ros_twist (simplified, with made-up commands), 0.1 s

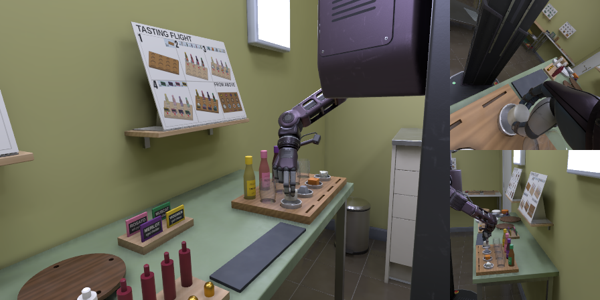R 369 -97 919, 0 0 -100, -66 75 0, 30, tips 13 17 104, 20 59 106, 5 60 105, -8 36 47, -18 35 43. Base. Camera -220 428 1178, 86 -47 -18, -48 -87 -4

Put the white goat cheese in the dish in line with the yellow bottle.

twist: {linear: {x: 0.002, y: -0.001, z: -0.035}, angular: {x: -0.12, y: 0.15, z: 0.00}}
gripper: {position: 0.015}
thumb: {thumb_x: -0.012, thumb_y: 0.000, thumb_z: -0.001}
index: {index_x: 0.000, index_y: 0.000, index_z: 0.000}
middle: {middle_x: 0.000, middle_y: 0.000, middle_z: 0.000}
ring: {ring_x: 0.000, ring_y: 0.000, ring_z: 0.000}
little: {little_x: 0.000, little_y: 0.000, little_z: 0.000}
cmd_vel: {linear: {x: 0.000, y: 0.000}, angular: {z: 0.00}}
